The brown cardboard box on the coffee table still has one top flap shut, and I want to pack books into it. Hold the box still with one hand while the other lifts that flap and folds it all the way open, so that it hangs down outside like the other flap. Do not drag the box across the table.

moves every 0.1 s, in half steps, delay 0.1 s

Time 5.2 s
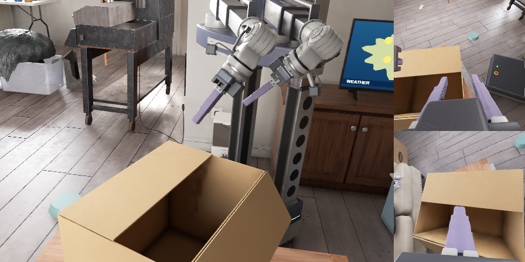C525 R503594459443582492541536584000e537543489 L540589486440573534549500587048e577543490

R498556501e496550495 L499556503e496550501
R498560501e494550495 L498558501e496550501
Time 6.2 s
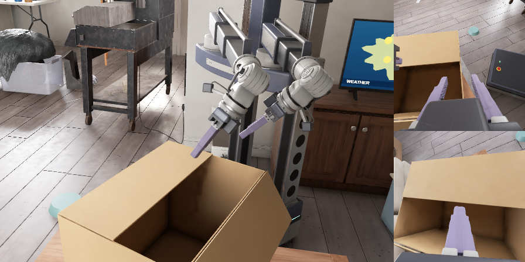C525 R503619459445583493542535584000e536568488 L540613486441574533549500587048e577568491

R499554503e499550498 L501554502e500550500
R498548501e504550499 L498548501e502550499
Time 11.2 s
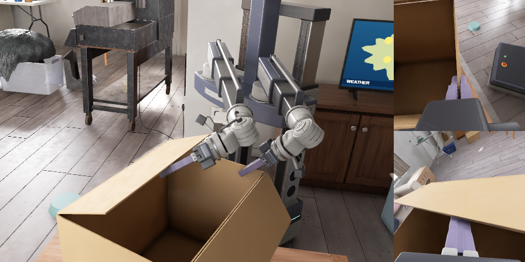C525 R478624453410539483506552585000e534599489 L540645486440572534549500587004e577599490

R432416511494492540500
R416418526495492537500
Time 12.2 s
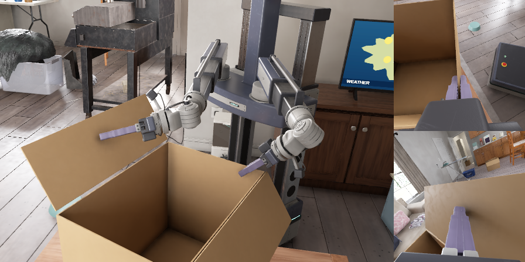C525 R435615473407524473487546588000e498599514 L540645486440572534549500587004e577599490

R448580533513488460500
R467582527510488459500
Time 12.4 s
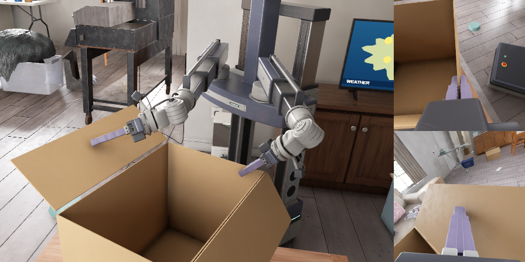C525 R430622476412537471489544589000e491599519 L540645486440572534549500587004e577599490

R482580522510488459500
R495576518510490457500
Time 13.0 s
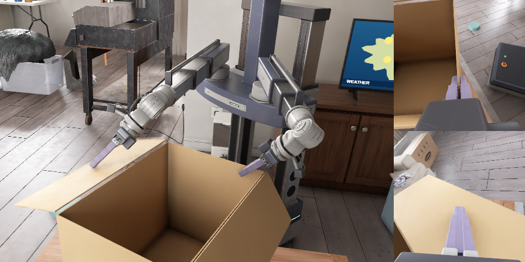C525 R431645481441573467497540592000e477599526 L540645486440572534549500587004e577599490

R538552513506490458500
R542544512504490461500
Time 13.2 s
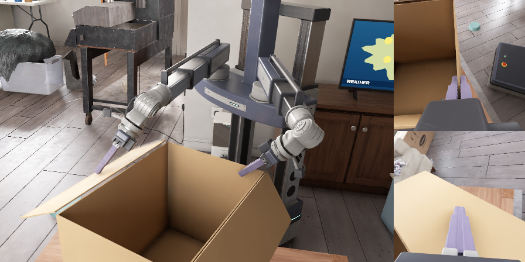C525 R433649482449579466499539592000e474599527 L540645486440572534549500587004e577599490

R543536511503490461500
R543530511503492463500
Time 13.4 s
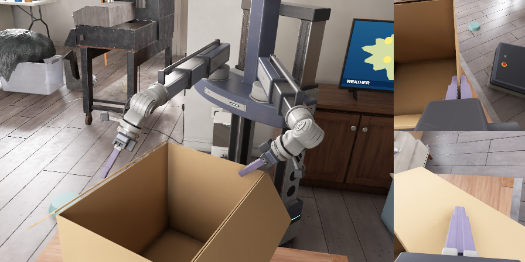C525 R438652483461585466501538593000e471599528 L540645486440572534549500587004e577599490

R542524512502492466500
R540516508501492470500
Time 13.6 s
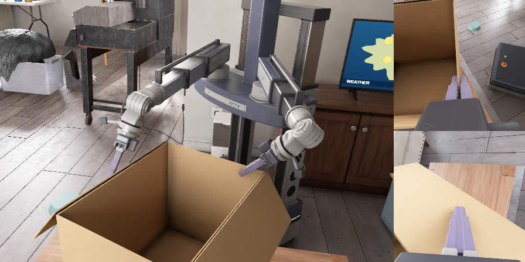C525 R443656484474590465503537593000e469599529 L540645486440572534549500587004e577599490

R534510508500494475500
R527508506502494479500
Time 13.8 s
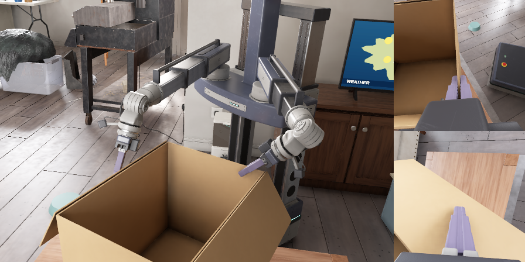C525 R446657485482592465504536593000e467599530 L540645486440572534549500587004e577599490

R518504505502496485500
R509500503
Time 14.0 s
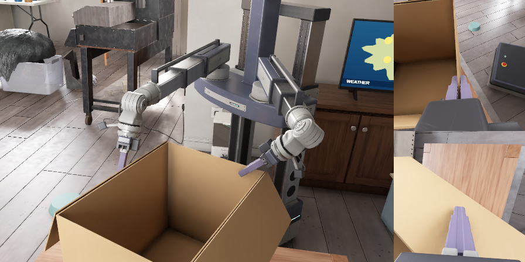C525 R447657485486593465504536593000e466599530 L540645486440572534549500587004e577599490

hold
hold
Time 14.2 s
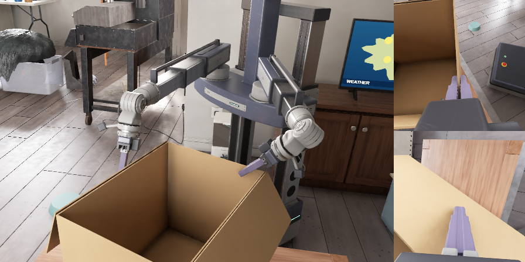C525 R448657485487593465505536593000e466599530 L540645486440572534549500587004e577599490

hold
R495498506 L499498503500500500540
R491498511 L499498503500500500540
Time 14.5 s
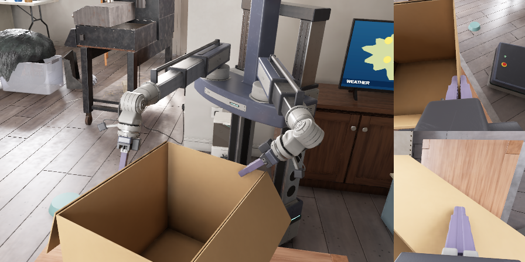C525 R448657485487593465505536593000e466599530 L540645486440572534549500587004e577599490

R485498517 L499498503500500500540
R481498521 L501498502500500500540
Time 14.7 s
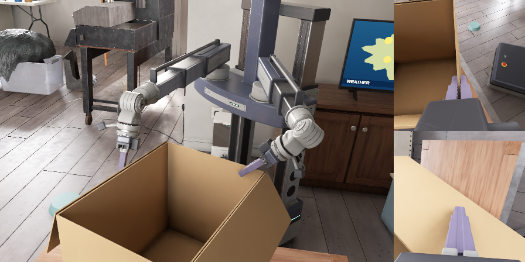C525 R447657486487593465505536593000e465599531 L540645486440572534549500587009e577599490

R479498526 L501498502500500500540
R477498528501502502500 L499496503500500500540
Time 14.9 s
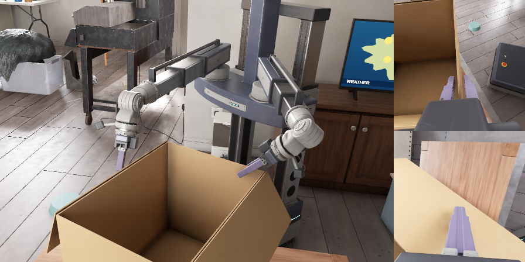C525 R444657489487593465505535593000e463599533 L540645486440572534549500587031e577599490

R476498531 L492488502502500506540
R476498531501502502540 L487476504506498513540
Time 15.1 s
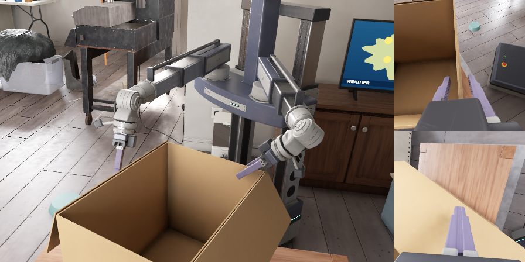C525 R442657491486593466505535593000e462599536 L539644486439572534549500587045e577599490

R478498530500500500540 L480462504509496520535
R478498530500500500540 L473452502510496526500
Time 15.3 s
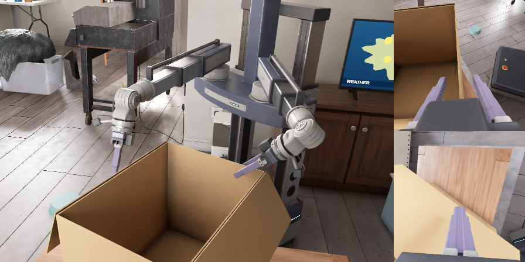C525 R440657495486593466505535593000e460599538 L537640487433565536548501588067e578599489

R478496530500500500540 L470442497510492531500
R478498530501500502540 L470436493508490533500
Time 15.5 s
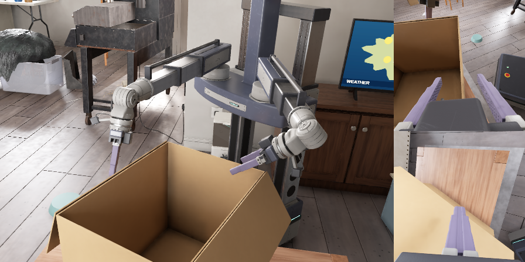C525 R438657497486593466505535594005e458599541 L535636486428559536546502589080e579599489

R480498529501500502540 L477432488507486536500
R479498532500500500540 L485428486505486536500
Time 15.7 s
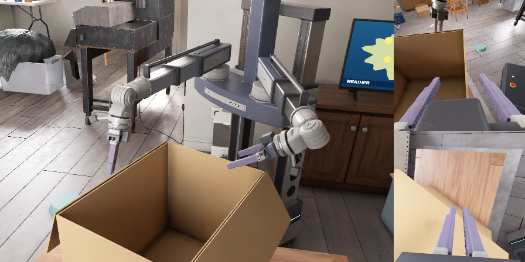C525 R436657500485593466505535594023e457599543 L532630485420549534542505591080e582599489

R479498532500500500540 L500426481507484536500
R479498532500500500540 L515426481507484536500
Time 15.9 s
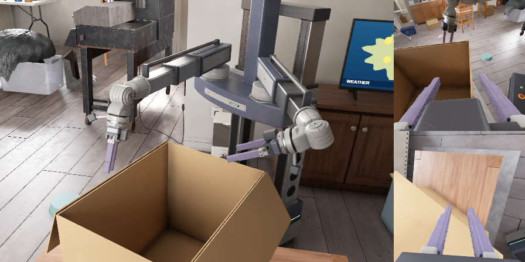C525 R434657503485593466505535594041e455599546 L532624483413539531537508593080e585599489

R482498529500500500539 L527428479506486534500
R483498526 L531434480505486530500
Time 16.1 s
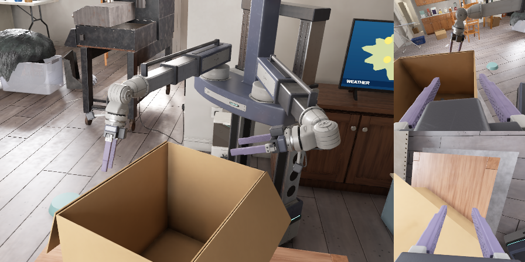C525 R432657506485593466505535594063e454599548 L535615480407526526530510595080e590599489

R486498521 L529444480505488523500
R488498516501502502500 L526456483504492520500
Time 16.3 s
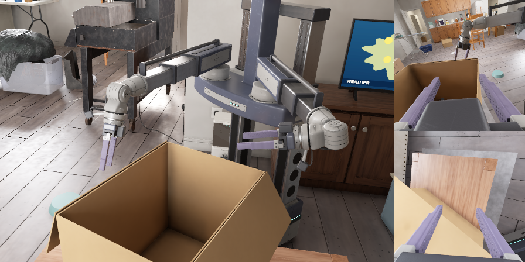C525 R431657507485593466505535594077e453599550 L538612479405520524526510596080e594599489

L516472491502496512500
R497498505
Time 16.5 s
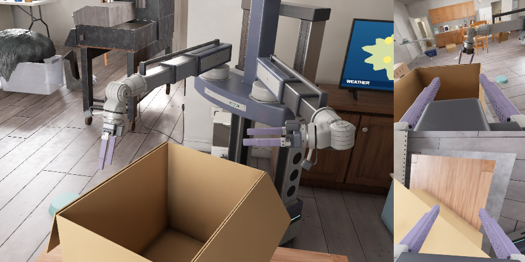C525 R430657508484593466505535594080e453599551 L540609477404515522524511596080e596599488

hold
hold
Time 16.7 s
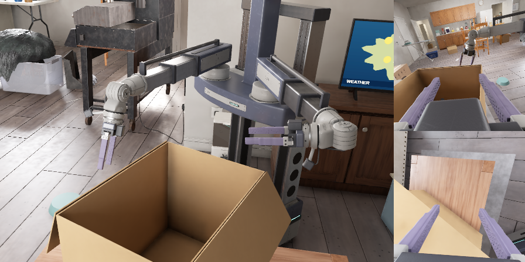C525 R430657509484593467505535594080e453599551 L540609477404515522524511597080e596599489

hold
hold
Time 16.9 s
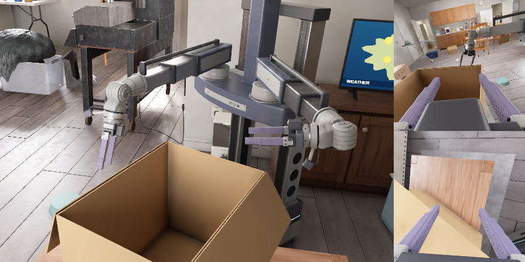C525 R430657509484593467505535594080e453599551 L540609477404515522524511597080e596599489

hold
hold
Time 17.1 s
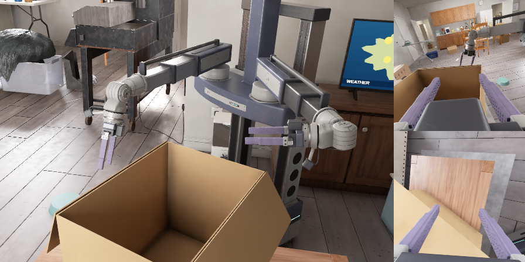C525 R430657509484593467505535594080e453599551 L540609477404515522524511597080e596599489

hold
hold
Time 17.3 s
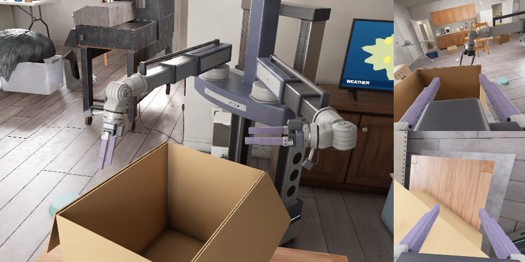C525 R430657509484593467505535594080e453599551 L540609477404515522524511597080e596599489

done
